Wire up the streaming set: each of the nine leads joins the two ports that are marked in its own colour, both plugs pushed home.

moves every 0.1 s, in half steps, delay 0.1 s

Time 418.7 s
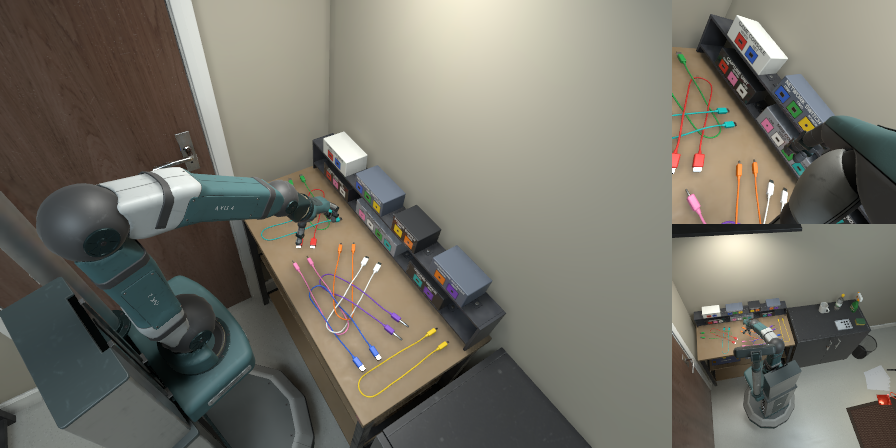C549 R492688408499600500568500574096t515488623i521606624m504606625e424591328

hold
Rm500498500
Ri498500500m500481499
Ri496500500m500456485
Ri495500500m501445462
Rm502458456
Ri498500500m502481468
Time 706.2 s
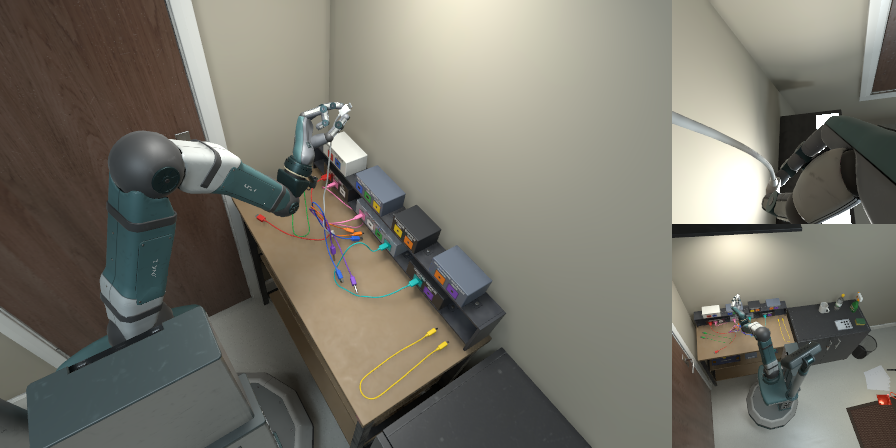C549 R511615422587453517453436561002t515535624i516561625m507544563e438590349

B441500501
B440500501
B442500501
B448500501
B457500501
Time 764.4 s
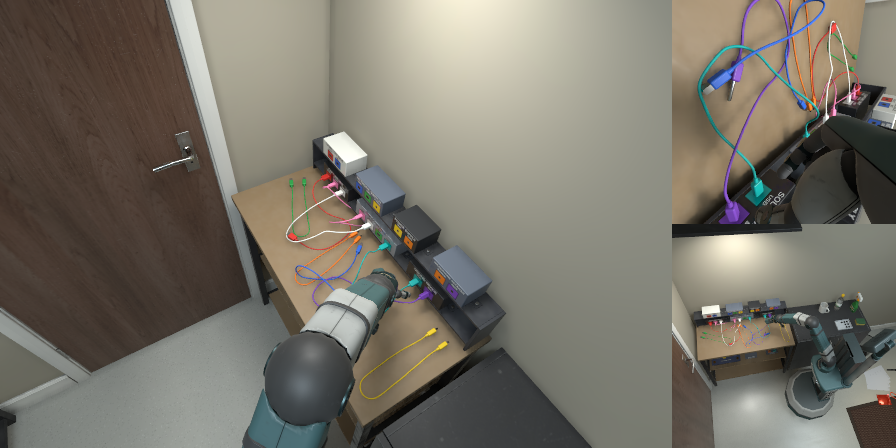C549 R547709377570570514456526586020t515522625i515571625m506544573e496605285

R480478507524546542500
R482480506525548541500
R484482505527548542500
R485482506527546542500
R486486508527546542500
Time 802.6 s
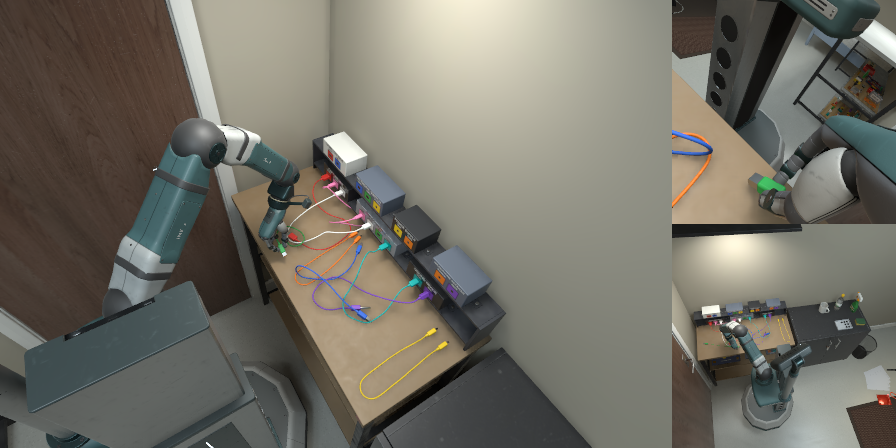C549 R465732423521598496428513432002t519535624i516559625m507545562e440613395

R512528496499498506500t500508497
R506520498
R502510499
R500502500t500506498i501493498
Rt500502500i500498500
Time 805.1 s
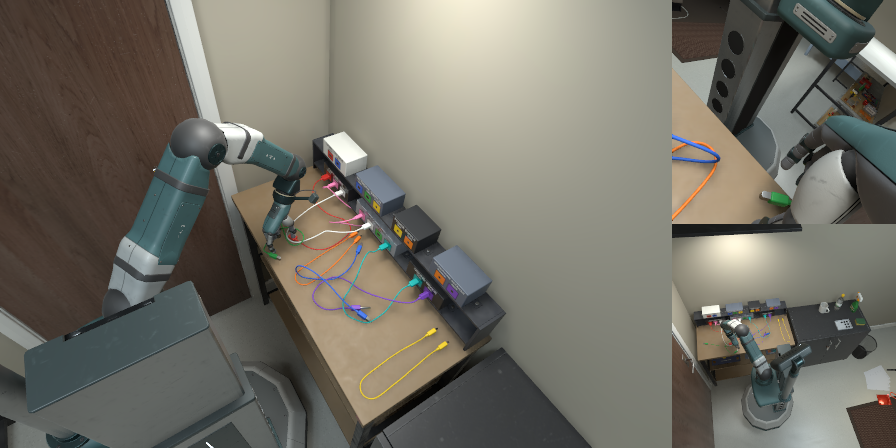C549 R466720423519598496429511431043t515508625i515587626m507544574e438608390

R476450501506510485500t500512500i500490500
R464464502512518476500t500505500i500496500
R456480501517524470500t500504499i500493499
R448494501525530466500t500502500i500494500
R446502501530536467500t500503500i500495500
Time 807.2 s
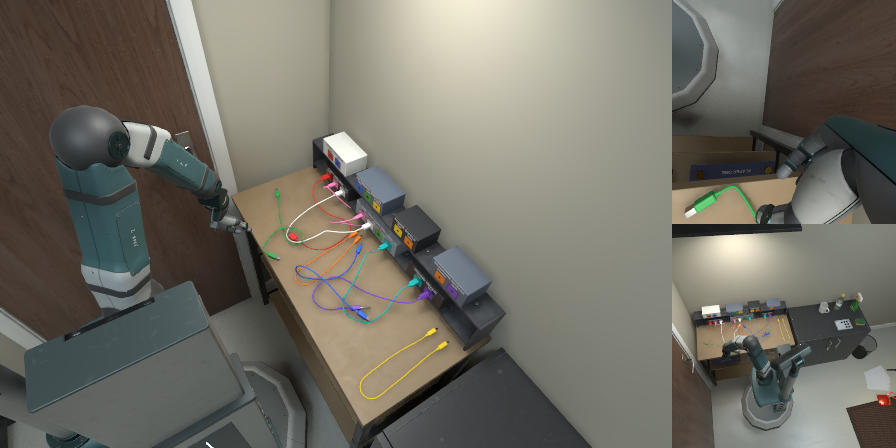C549 R436712428564576510426558535021t515522624i515572626m506544574e412586363

R519480551516558515500
R520486553518560517500
R520488553519562518500
R521490552520562520500
R524492552520560520500
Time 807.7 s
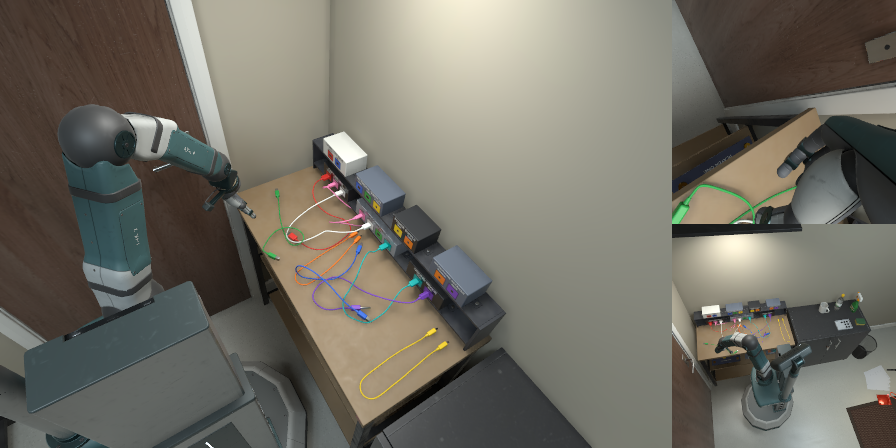C549 R441708442550586489451539578022t515521624i515573626m506544574e414588368

R524496552521560522500
R523498550522558523500
R523498550524558522500
R523500548524558525500
R526504548524556525500
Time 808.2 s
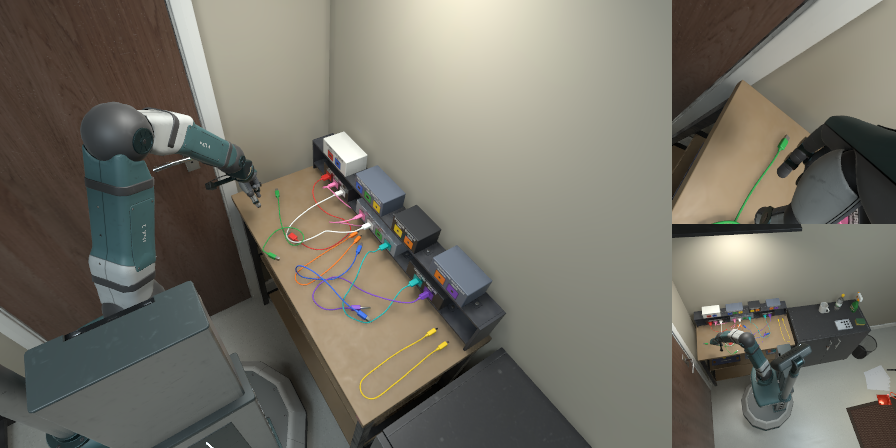C549 R446707455523596486497515599022t515521624i515573626m506544574e418591374

R526506548525556526500
R523508548526556528500
R525510549527554530500
R525514546527552530500
R524518545527550530500
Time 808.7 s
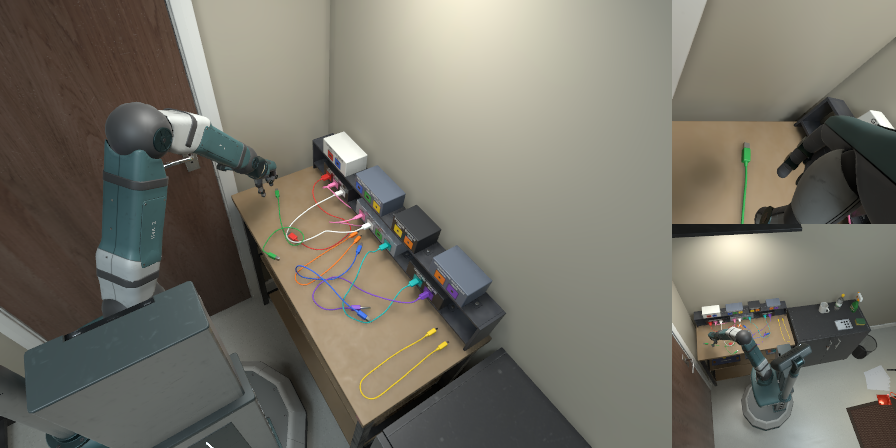C549 R451710470493600505546499589022t515521624i515573626m506544574e423596382

R520522543526546528500
R519524541525540526500
R517526535521534524500
R516528531518528521500
R512532526516522518500
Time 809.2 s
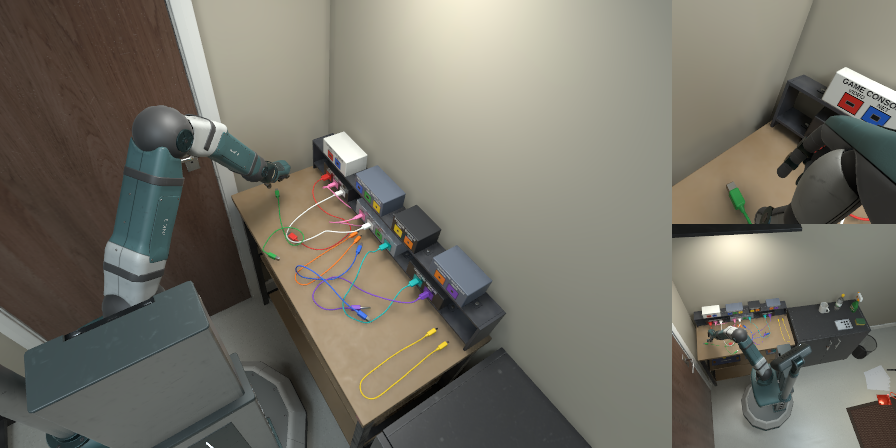C549 R455716482475592532576498565022t515521624i515573626m506544574e427604391

R507534520511516512500
R502534513508508507500
R499520506
R500506500501502502500
hold
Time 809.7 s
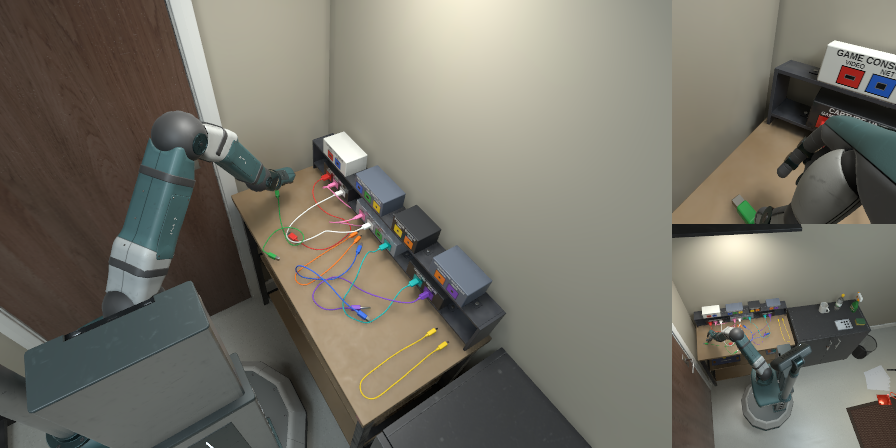C549 R456723486472587541582500557022t515521624i515573626m506544574e429609396

hold
R494524512499496498500
R488546521499494498500
R487556522
R488554517500496500500
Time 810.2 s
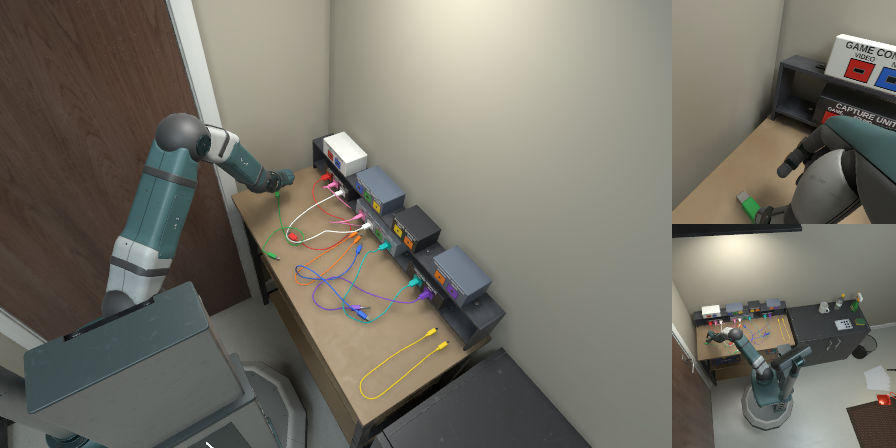C549 R455729489471587540581500558022t515521624i515573626m506544574e430615401

R490548510
R495538506
R498526504
R500516500
R500508500
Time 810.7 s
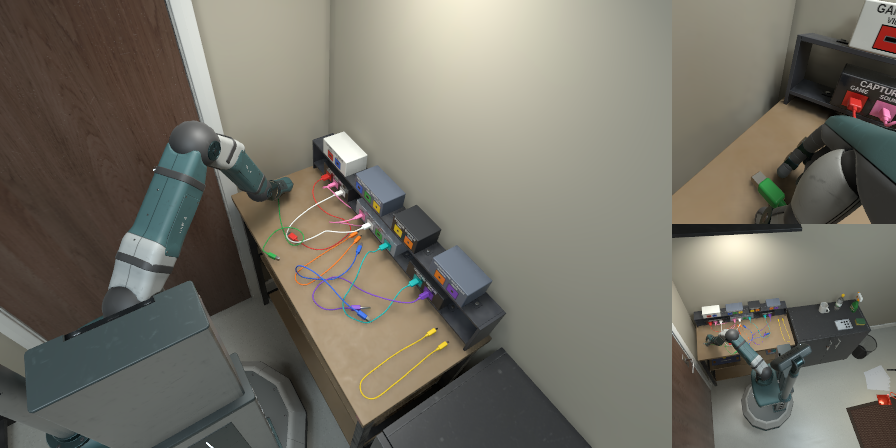C549 R453740491470587540580500559022t515521624i515573626m506544574e431621406

hold
hold
Rt500505500i500494500
hold
Ri500494500
Rt499505500i499493500
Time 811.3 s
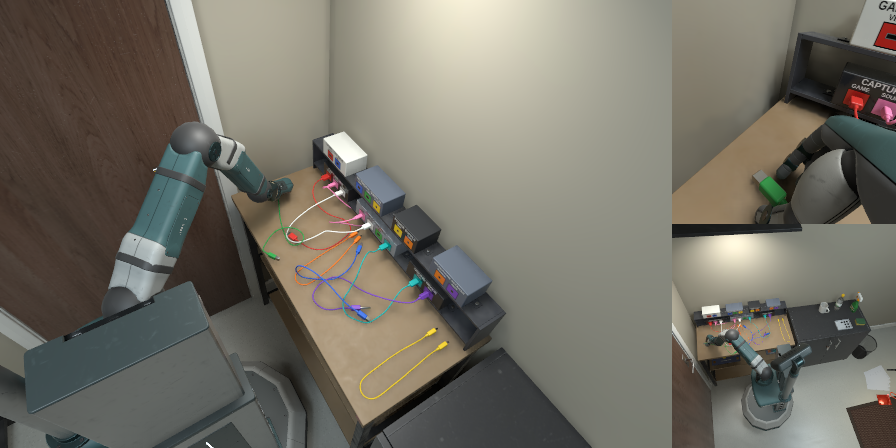C549 R453740491471587540580500559017t516524624i516569626m506544574e431622406

R500506497t499504500i500493499
Rt499504500i500492499
Rt499504500i500492499
Rt499504500i500495500
Rt499504500i501495500
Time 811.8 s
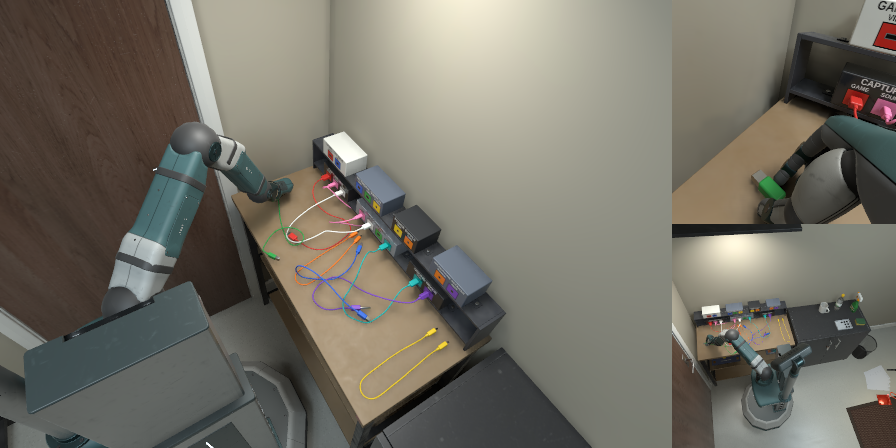C549 R453740491470587540581500559007t516529625i516560626m506544574e431621406

Rt499501500i500499500
Rt500509497i502491497m500500498
Rt501517494i503484493m500500497
Rt501523492i504479491m500500497
Rm500500497
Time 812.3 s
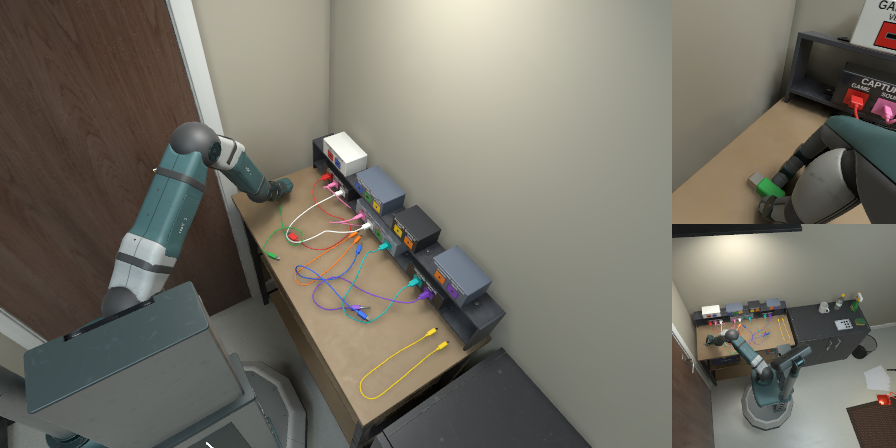C549 R453740491470587540580500559004t517531624i517556625m506544572e431622406

Rt501522492m500500497
Ri498481491m500500497
Rt503521493i496480491m500500497
R502504499t504520493m500500497
R493494498500498500500
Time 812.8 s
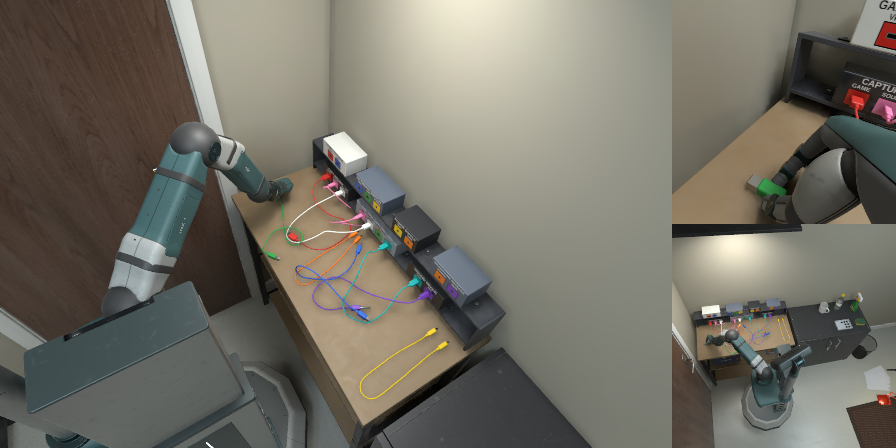C549 R453740491470587540581500559003t516533624i518557625m507544567e431622406

R480482497498498501500i502479491m500500497
R462474499496498505500t503516495i500484493m500500497
R443474498496498511500t503509498i498491496
R423482498495502516500t503508498m500501498
R409490499491504522500i501492497
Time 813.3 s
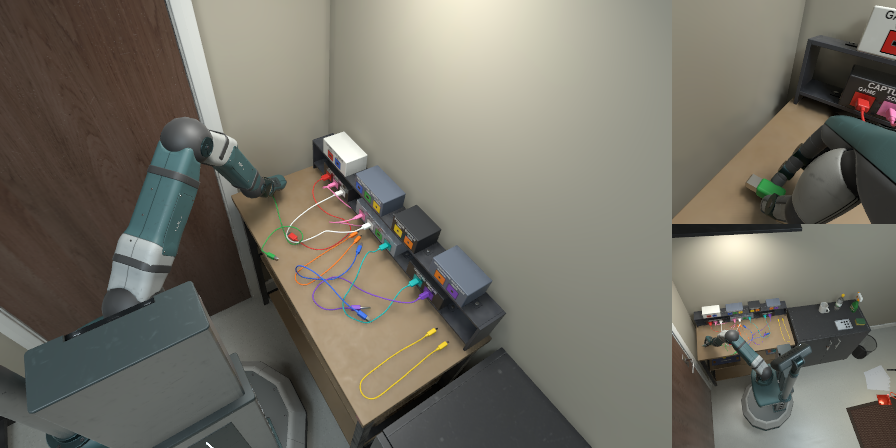C549 R443735490465586537580506560004t516532624i516557625m507544564e425616404

R403498498483510528500
R406502495478520534500
R437502493475532536500t503511497i502490497
R473502490475542534500t503514496i502487495
R504502492476548531500t503516495i503485494
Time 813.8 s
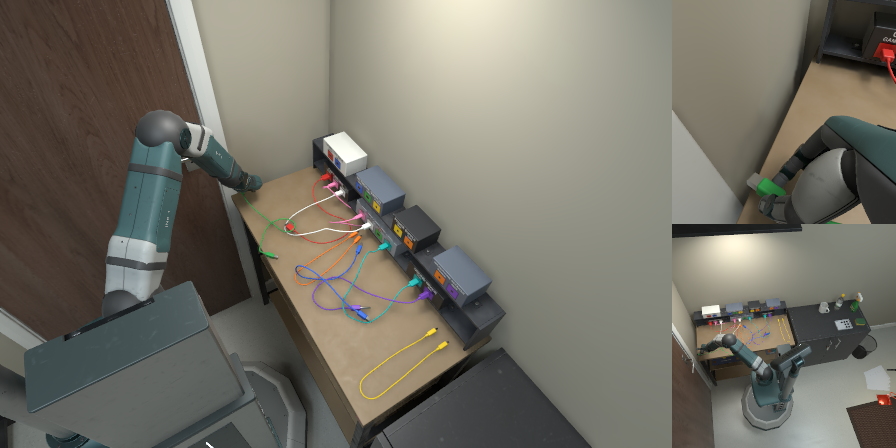C549 R422734489448579532583539540004t517532624i516558625m507545563e417614404

R524500492478552527500t502510497i502489496
R536500491478556524500t501508498i501491497
R541498491480558523500t502509497
R544498492480556520500t502512496i501488495
R544498492478556517500t502515495i502486494
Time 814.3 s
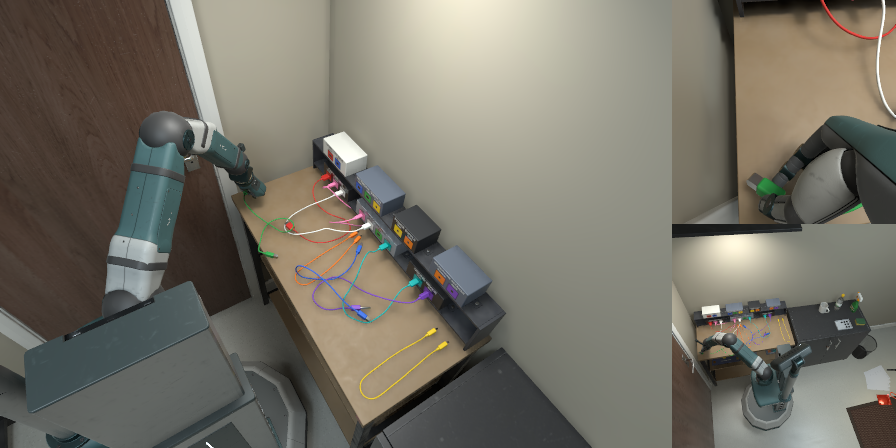C549 R430734487450574545576563482004t517532624i516557625m507545563e420615405

R546498491476558515500t502517495i503484494
R547500489476558515500t502519494i503482493
R548498491477558512500t503521492i504480491
R548498491474558509500t503520493i504479491
R550498490473558508500
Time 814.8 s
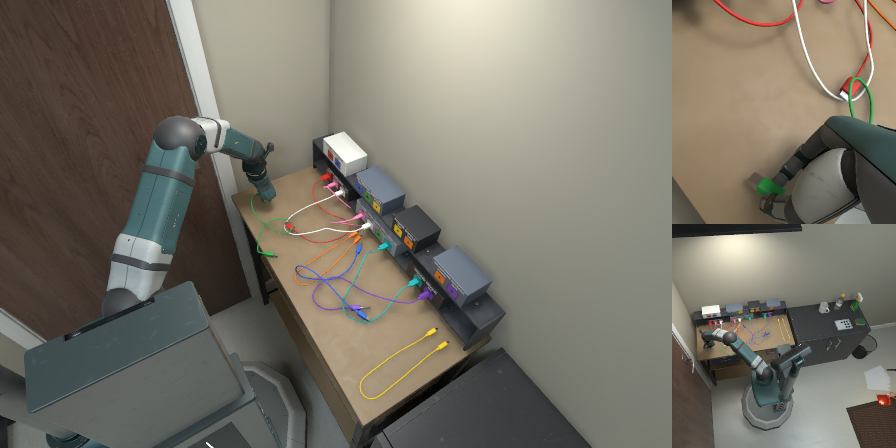C549 R443734484465579551548562437003t517533624i516557625m507545563e426620407

R553500490474558505500t502520493
R556500491474556502500
R557502489474554502500
R557504489474550502500
R554504492476544501500
